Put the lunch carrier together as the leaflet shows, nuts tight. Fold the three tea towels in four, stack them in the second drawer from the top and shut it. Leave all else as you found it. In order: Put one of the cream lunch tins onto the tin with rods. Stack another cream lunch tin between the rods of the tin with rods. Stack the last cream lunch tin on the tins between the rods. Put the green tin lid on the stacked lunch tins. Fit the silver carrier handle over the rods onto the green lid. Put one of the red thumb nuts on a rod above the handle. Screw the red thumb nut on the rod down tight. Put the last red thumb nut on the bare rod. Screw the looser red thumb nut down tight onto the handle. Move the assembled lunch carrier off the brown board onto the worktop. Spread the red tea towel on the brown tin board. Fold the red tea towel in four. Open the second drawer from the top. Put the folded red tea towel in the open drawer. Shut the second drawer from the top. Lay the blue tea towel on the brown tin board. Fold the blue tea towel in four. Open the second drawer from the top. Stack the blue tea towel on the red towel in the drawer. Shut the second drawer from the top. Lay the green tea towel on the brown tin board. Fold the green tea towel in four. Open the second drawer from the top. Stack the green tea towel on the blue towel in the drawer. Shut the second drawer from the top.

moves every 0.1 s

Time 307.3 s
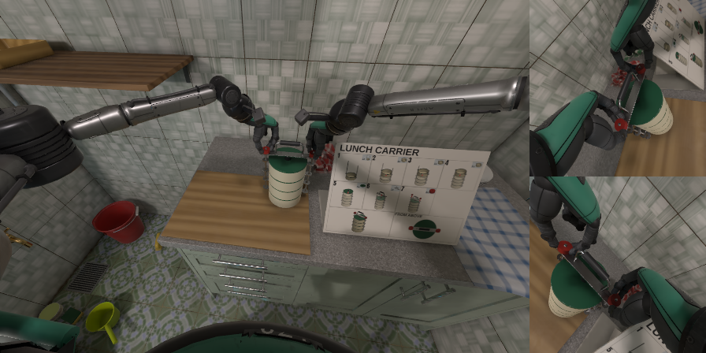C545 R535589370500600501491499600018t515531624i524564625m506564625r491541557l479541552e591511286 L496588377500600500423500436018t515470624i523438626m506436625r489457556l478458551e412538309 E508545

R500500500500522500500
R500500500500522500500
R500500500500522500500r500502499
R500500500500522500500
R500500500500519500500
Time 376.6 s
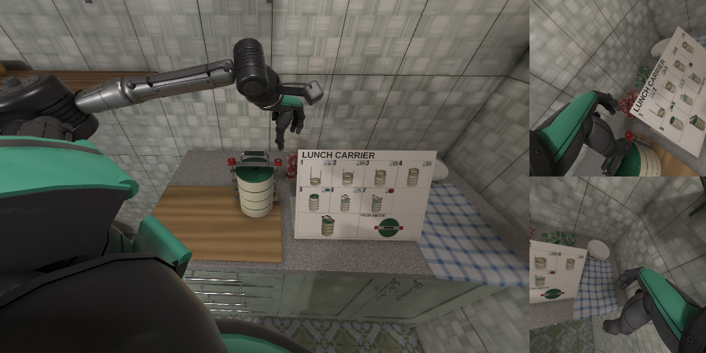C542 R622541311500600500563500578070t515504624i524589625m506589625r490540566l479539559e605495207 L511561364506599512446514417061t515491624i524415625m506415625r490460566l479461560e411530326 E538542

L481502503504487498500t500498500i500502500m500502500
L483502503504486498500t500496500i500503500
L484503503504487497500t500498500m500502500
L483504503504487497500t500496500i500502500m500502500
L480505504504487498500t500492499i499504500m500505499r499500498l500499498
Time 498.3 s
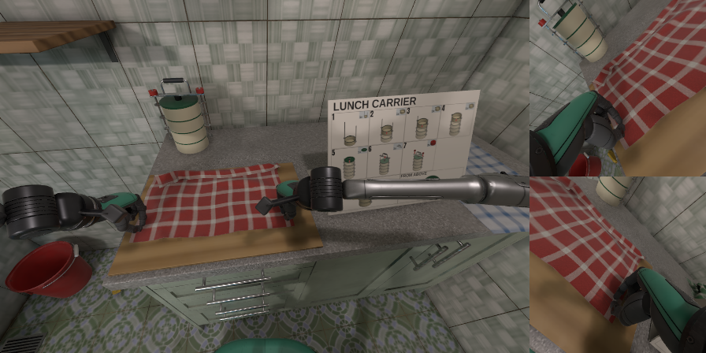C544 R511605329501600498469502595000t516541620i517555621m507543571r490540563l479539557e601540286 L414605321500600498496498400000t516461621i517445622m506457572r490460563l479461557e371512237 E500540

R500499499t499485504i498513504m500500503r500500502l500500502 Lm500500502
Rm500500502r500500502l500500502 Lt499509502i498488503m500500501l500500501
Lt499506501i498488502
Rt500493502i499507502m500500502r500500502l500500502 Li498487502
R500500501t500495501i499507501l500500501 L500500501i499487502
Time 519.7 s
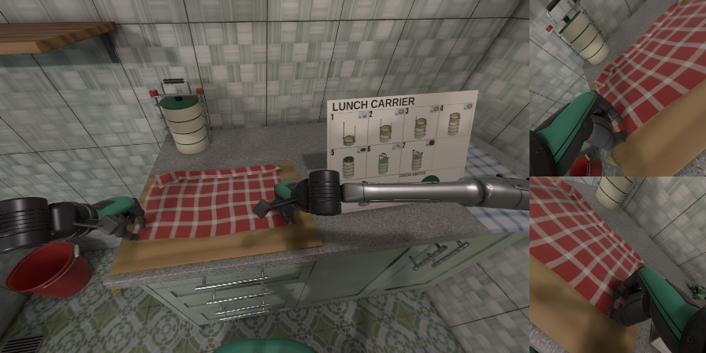C544 R510604329499600502469498595009t514527626i516557626m506544574r490540566l479539559e600541287 L415604318500600503496503400007t514471625i516442626m507457574r490460566l479461559e371511235 E500540

Rt501503499i500494500 Li500506500
Ri500494499 Li501506500
Ri501493498 Li501507499
R500503501t501506499i501496499 Li501508498
Rt502517496i502489496m500500498r500501499l500500499 Lt501494499
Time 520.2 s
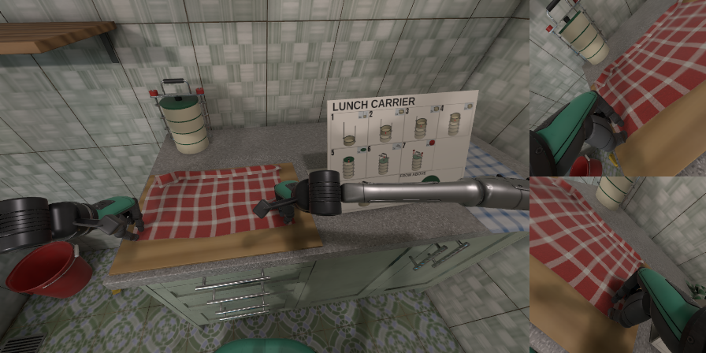C544 R510604329499600501469498595005t514527625i517549625m506544574r490540566l479539559e600541287 L415604318500600503496503400004t515472624i517451625m507457574r490460566l479461559e371511235 E500540

Rt501504499i500499500m501500500r500500501l500500501 Lt502479494i503518492m500500497r500499498l500500499
Rt501510498i500496499m500500499r499500500l500501500 Lt504465486i506530482r500500497l500500497
Rt503520493i503485493m500500498r500500498l500501498 Lt505460482i507532478m500500497l501500497
Rt504535485i506470481m500500497r500500497l501500497 Lm500500497r500500497
Rt505538482i507469478m500500497r500500497l501500497 Lt507463482m500500497r500500497l501499498
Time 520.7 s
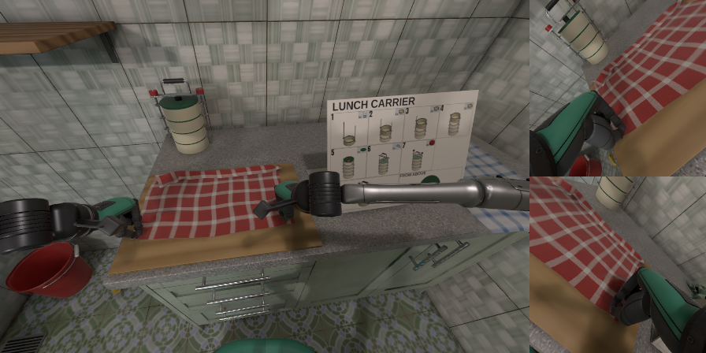C544 R510605329499600502469498595000t514535623i518542623m506544571r490540563l479539557e600541287 L415605318500600503496503400000t511465623i519461621m507457570r490460563l479461556e371511235 E500540

Ri507470478m500500497r500500497l501500498 L498503502500500500500t508463482i506526480m500500497r500500497l500500498
Rt507537481i507470478m500500497r500500497l500500498 Lm500500497r500500497l500500498
Rt509537481m500500497r500500497l500500498 Lm500500497r500500497l500500498
Rt509523488i504485488m500500497r500500497l500500498 Lt509479489i503514488m500500497l500499498
Rt509518491i503487489m500500497l500501498 Lt509484492i502510491m500500497r500499498l500499498
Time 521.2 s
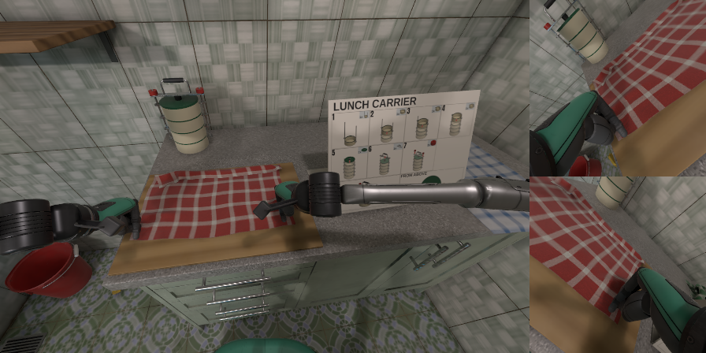C544 R510605329499600502470498595000t510553616i521529615m506544567r490540559l479540554e600541286 L415606318500600503496503400000t510446615i522474613m507456567r491460559l479460553e371512234 E500540

Rm500500497r500501497l500501498 Lt509485493i502510492m500500497r500499498l500499498
Rt509515492i503490491m500500498r500501499l500500499 Lt509487494i502507494m500500498l500500499
R500499500t505501500i500506503m500499501r500500502l501500501 L500499500t506500501i500493504m500501501r500501502l500500502
R500498500t503482507i497523510m500501503r500499506l500499502 L500498500t502516506i497478509m500501503r499501506l501502506
R500496500t501474508i496534513m500499507r500500505l500499506 L500496500t500525508i496466513m500501507l500501505
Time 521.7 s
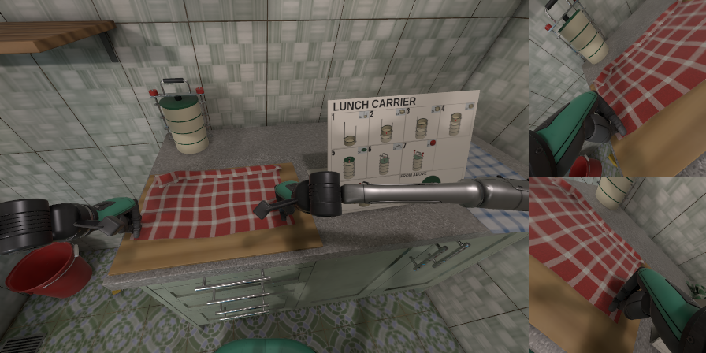C544 R510605329499600502470498595000t511555616i521529614m506545568r491540560l479540554e600541286 L415605318500600503496503400000t511446616i521470614m506456567r490460560l479460554e371511235 E500540

R500495500t501475507r500500504 L500494500t500524507r500500504
R500494500i498527509 L500493500i497473508m500500505r500500502l500500502
R499493501m500499502r500500502l500500502 L501493502t505509502r500500502
R497494503500501500500t503497501i499506501 L502494505500499500500i499495501r500500502l500500502
R495496505500502500500i499501500m500500501r499500502 L503497508499498500500t503501501i499499500
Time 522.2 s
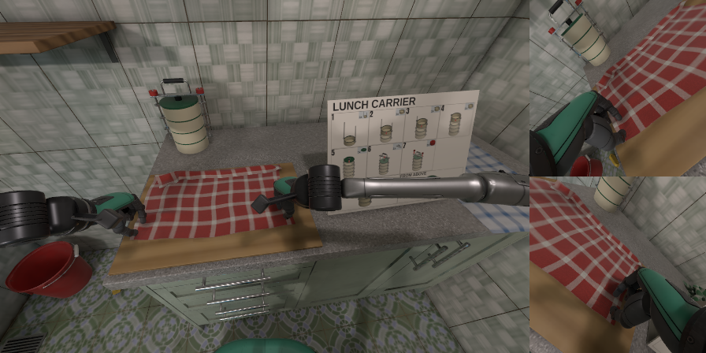C544 R509602330499600502470498595008t513530623i517564626m506543574r491540565l478539559e600540287 L416602319500600503497503400009t513470623i517436626m506456574r490460565l478461559e372509235 E500540

R494498507499503500500t502500501 L504499511499497500500r500499501l500500501
R493500509499503500500i499499500 L505500513500497500500
R491500509500503500500 L505499514500497500500t501499500
R492500509500504499500 L505499513500497500500
R493501508499504499500 L505500512500497500500i499500500
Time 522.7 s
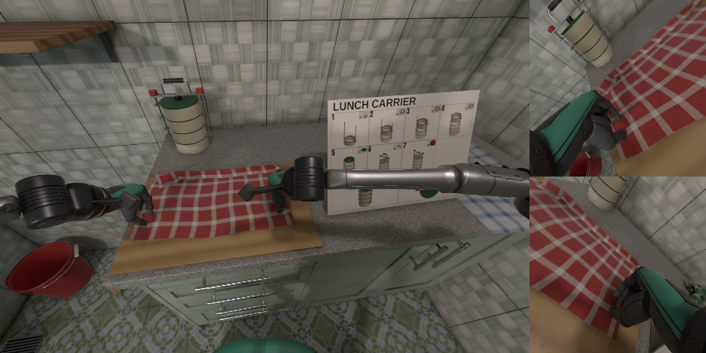C544 R505601334500600501477499597008t514530624i516563626m506544575r490540566l478539560e595540291 L418601326500600502503502400008t515469624i516437626m506456574r490460566l478461559e369521238 E500540

R495502506i499500499 L504501510500497500500
R497504503500501500500t501501500 L503502506
R499504501i499500500 L502503503
R500505501 L501504501
R500505500 L500505500
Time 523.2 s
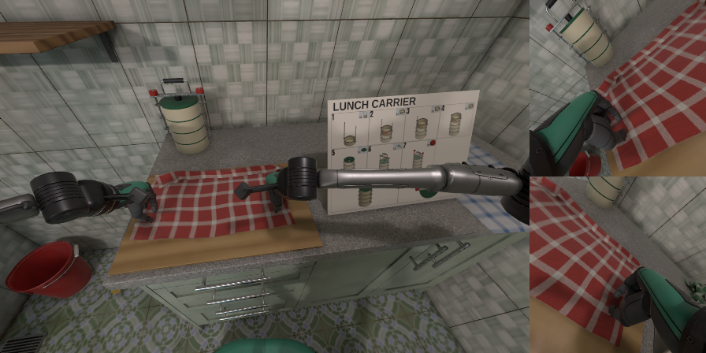C544 R504604336500600500478500598007t515531624i515563626m506544575r490540566l478539560e592541293 L419603328500600501505501400008t515469624i515436626m506456574r490460566l478461559e369533239 E500540

R500504500 L500505500
R500502500i500499499 L500504500
R500502500 Li500501500
L500502500
hold
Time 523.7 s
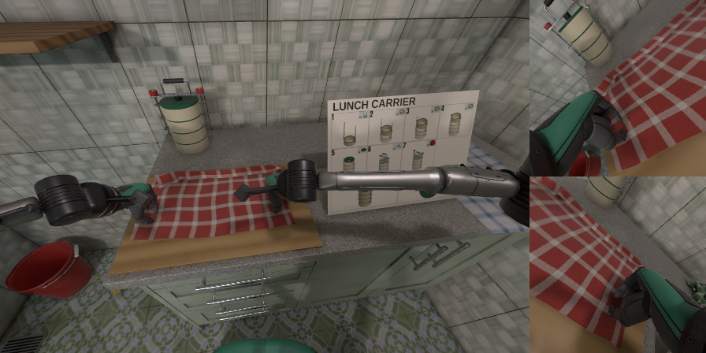C544 R504605336500600501478499598007t515531624i515563625m506544575r490540566l478539560e592542293 L419605329500600502505502400008t515469624i515437626m506456574r490460566l478461559e369534239 E500540

Rt500501500i500498500
Rt501505499i501494499m500500498r500500498l501500499
Rt501509498i502490497m500500497r500500497l501500497 Li500501499
Rt501509498i502490497m500500497 E496499
Ri501493498m500500497r500500497 E479496
Rm500500497r500500497l501501497 E452491
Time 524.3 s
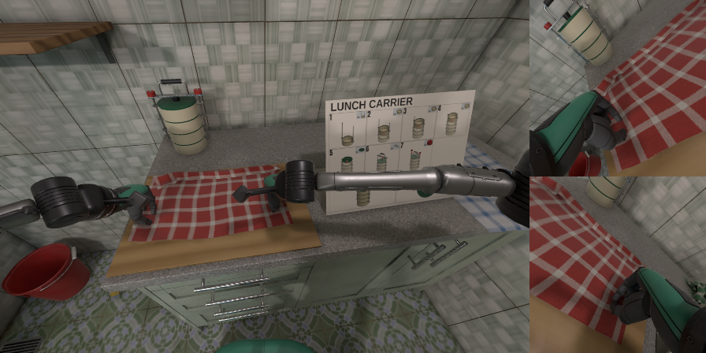C543 R502605336500600500476500597000t516538623i517554623m506544571r490540563l479539557e590542295 L417605327500600502507502400007t515469624i515438625m506456574r490460566l478461559e369535236 E499540

Rt500504499i500497499m500500497 Lt500500501 E419485
Rt500505499i500497499m500500497r500500497 L500501500i500500501 E389479
Ri500497499m500500497r500501497l500500498 E364474
Rm500500497l500500498 Lt501500500 E349471
Rt500505499i500497500m500500497r500501497l500500498 Li500499500 E343471
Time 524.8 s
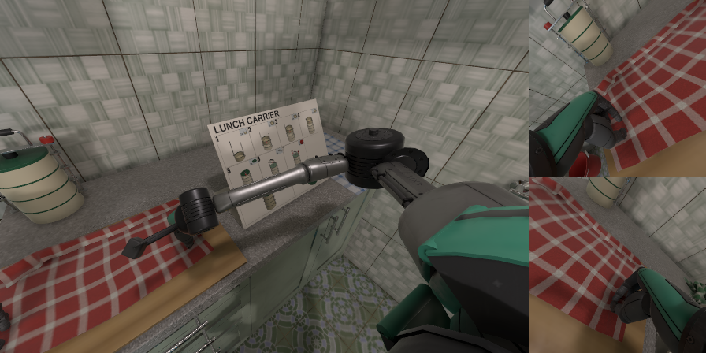C536 R443607320500600500427500568000t516540623i517552623m506544567r490540559l479540553e540544334 L378607266499600501560501420006t515468625i515439626m506456574r490460566l478461559e387537163 E465533

Rm500500497l500501498 E347472
Rm500500497r500501498 E361474
Rt501506498i501495498m500501498 E384478
Rr500502499l500501499 E415484
E450491
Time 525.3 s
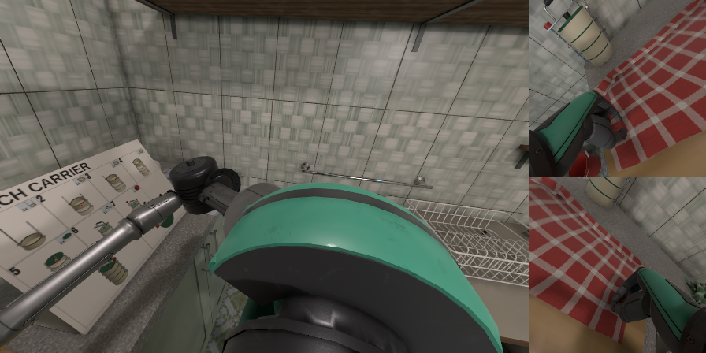C527 R398611262500600500400500504000t515540623i517551623m506545563r490542556l478541551e462548336 L384611178499600501598501479006t515468624i516438625m506456574r490460566l478461559e458540106 E425526

Li499498500
Lt501501500
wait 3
Lt501501501
E501500
Li499498501 E514502
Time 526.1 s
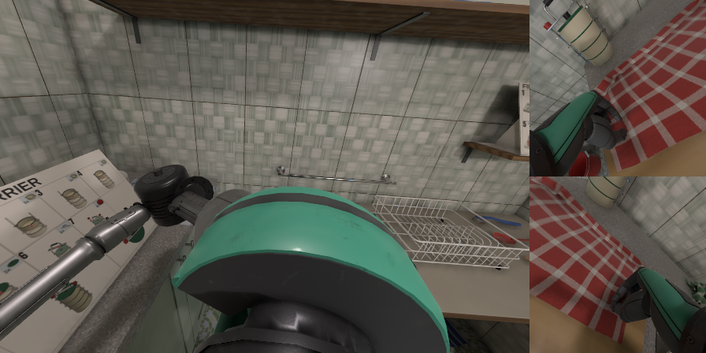C525 R396611254500600500400500495000t515540623i517551623m506545563r490543556l478542551e453548333 L388611169499600500599501487007t515468624i515437625m506456574r490460566l478461559e468541104 E420525

Li500499500 E539507
Li500501500 E571513
E603519
E629524
E647528
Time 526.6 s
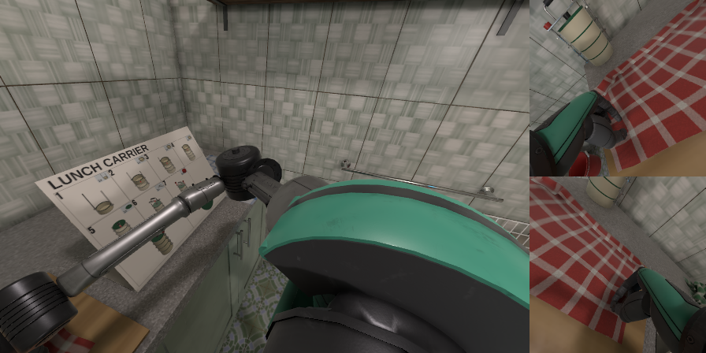C531 R413609291500600500406500534000t515540623i517551623m506545563r490543556l478542551e496546342 L373609215499600501587501450007t515468625i515438625m506456574r490460566l478461559e423539125 E442529

E656530
E655529
E644527
E623523
Lt501502500 E595518
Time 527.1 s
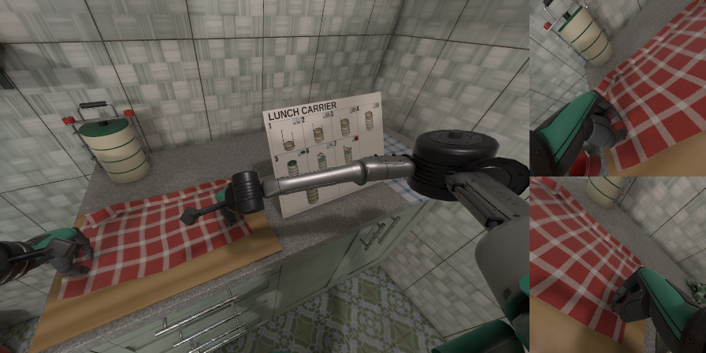C541 R482606334500600500458500591000t515540623i517551623m506545563r490543556l478542551e577543311 L401605310500600501525501403007t515468625i515438625m506456574r490460566l478461559e370535211 E488538

E561511
hold
hold
Lt501501500
hold
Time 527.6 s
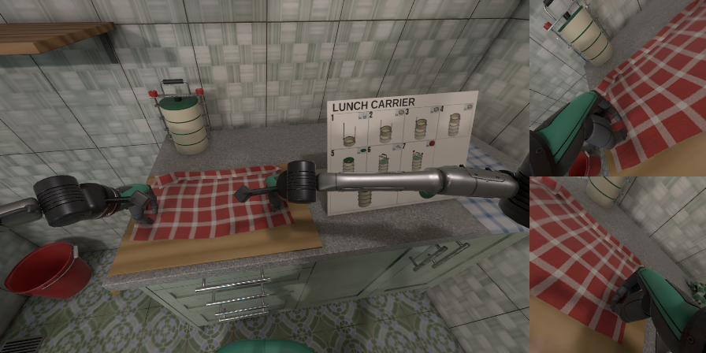C544 R504605336500600500478500598000t515540623i517551623m506545563r490543556l478542551e592542293 L419605329500600502505502400007t515469624i515438625m506456574r490460566l478461559e369534239 E500540

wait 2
Ri500496499
Rt500495501i499507502m500499502r500499502l501499502 L501501500
R501500502t499489502i498511502m500499508r500498507l501498506 L502501502 B499501501
R503500503t500488502r500498507l501498506 L503501504 B497501501
R504500504t500488501i499508501 L504501505500500500500t501500500i500499500 B496502502
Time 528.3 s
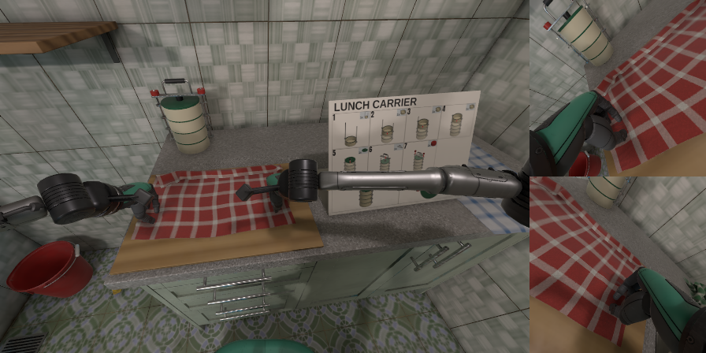C544 R505605337500600500478500598003t515533624i516559625m507544570r490541562l479540556e592542292 L420605330500600501504501400008t515470624i515439625m506456574r490460566l478461559e369538239 E500540

R505501505500501500500i499507501m500500502 L505501506t501499500 B495503503
R507501506t499493501m500500502r500500502l500500502 L506501509500501500500 B493503503
R507501507500501500500m500500502 L507500511e507532505 B492504504
R509501508t500497501i499504501r500500502 L509500512501501500500t501498500e509533507 B491504505
R509501510500501500500m500500502r500500502l500500501 L509500513501501500500 B490505505
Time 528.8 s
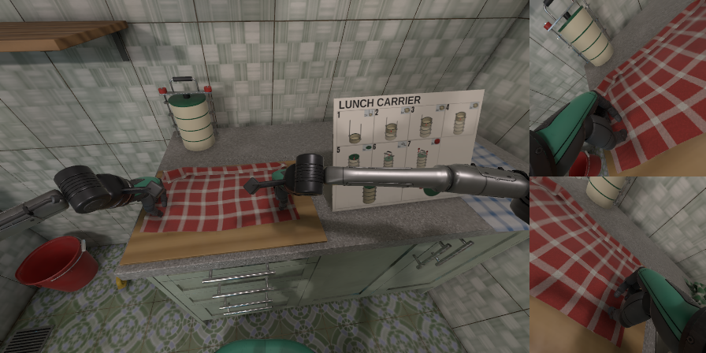C544 R508604340500600501479499598011t515528625i515564626m507544573r490541565l479540558e594541291 L423605334500600501503501400008t515470624i515438625m506456574r490460566l478461559e372553241 E500540

R510501511t500499500 L510500514 B489505505
R512502511500502500500 L511500516500501500500 B488506506
R512502512 L512500517500502500500 B487506507
R513501513t501501501i500501500 L512500517 B487506507
R514501513500501500500 L513500518501501500500 B486506507
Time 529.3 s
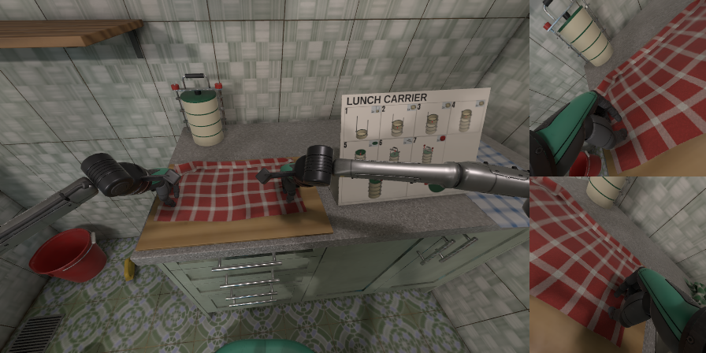C544 R514604346500600501482499598010t515528624i515564626m507544574r490540566l478540559e597541290 L429605342500600501501501400007t516469624i515438625m506456574r490460566l478461559e379565249 E500540

R514502514500502500500t501502501 L514500519501502500500t500499500 B486507507
R514502514500502500500t500502500i500499500 L514499518t500499500 B485508508
R514502515500502500500i500498500 L513499518501502500500 B485508508
R515502515500502500500t500503499 L514500519 B485507508
R515502514 L515500519500501500500t500501500 B485507508
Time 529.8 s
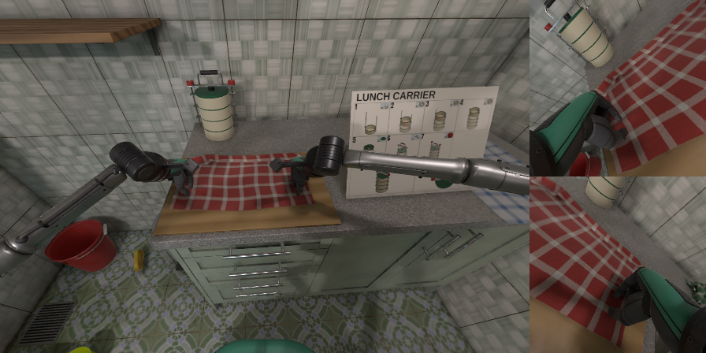C544 R522604354500600500485500599010t514528625i515563626m507544574r490540566l478540559e599540288 L437605352500600501498501400006t515468624i515438625m506456574r490460566l478461559e387572259 E500540

R515502514500501500500t501504499 L515499519500501501500 B485507508
R498500498500500500500t501505499 L497500497500500500500 B503498498
R491500492
Rt500501500
Rt500499500
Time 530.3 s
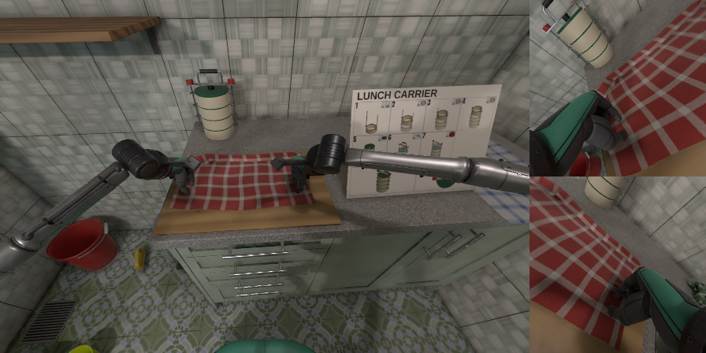C544 R522604354499600500485500599008t517530625i515562626m507544574r490540566l478540559e598540286 L437605353500600500498500400010t513472625i515438625m506456574r490460566l478461559e387572258 E500540

hold
Lt502496499
Lt501498500
Lt500499500
hold
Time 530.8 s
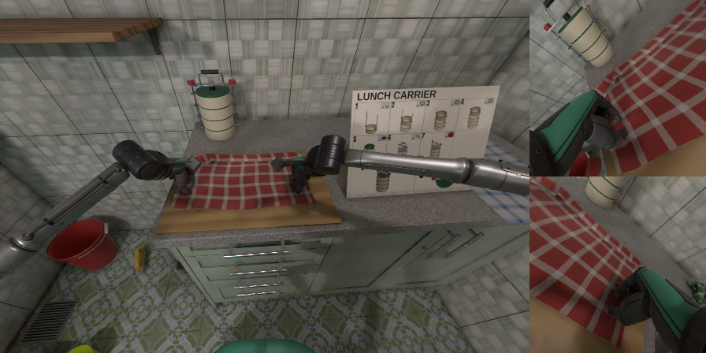C544 R522604354500600500485500599007t515531624i515561625m507544574r490540566l478540559e599540287 L437605353500600501498501400007t515469625i515438625m506456574r490460566l478461559e388573260 E500540

hold
hold
hold
hold
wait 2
R499500499 L500499499
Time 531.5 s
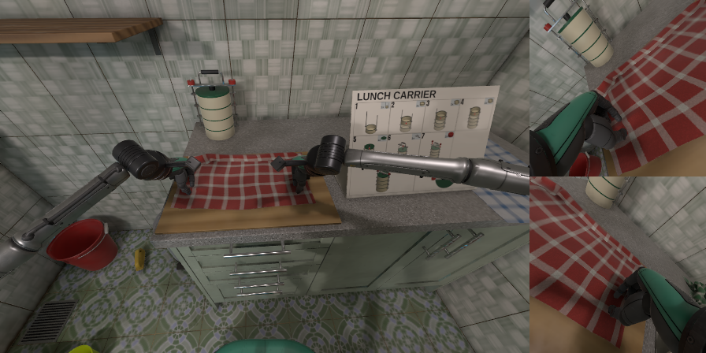C544 R522604354500600500485500599007t515531624i515562626m507544574r490540566l478540559e599540288 L438605353500600501498501400007t515468624i515438625m506456574r490460566l478461559e388573260 E500540

R499500498 L500499498
R500501496 L499500496
R500502495 L499500495
R500502493 L500500493
R501502491i500498499 L500500492
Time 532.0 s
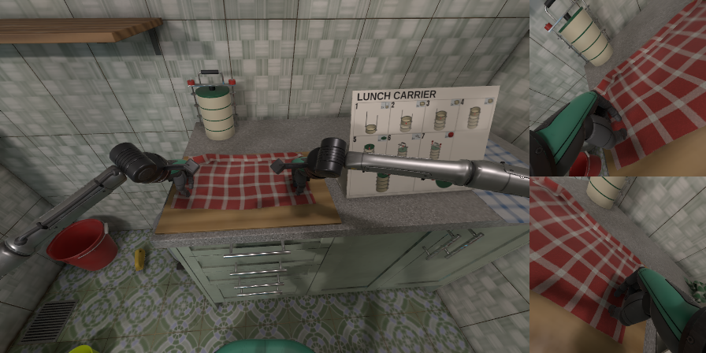C544 R522604352500600501485499599008t515531624i515565626m507544574r490540566l478540559e600540287 L437605351500600501498501400006t515468624i515438625m506456574r490460566l478461559e387572258 E500540

R501502490 L500499492
R501502491i501496499 L501499491t500501500
R501502491 L501500491
R501502490 L500500491
R501502490t500498500 L500500492
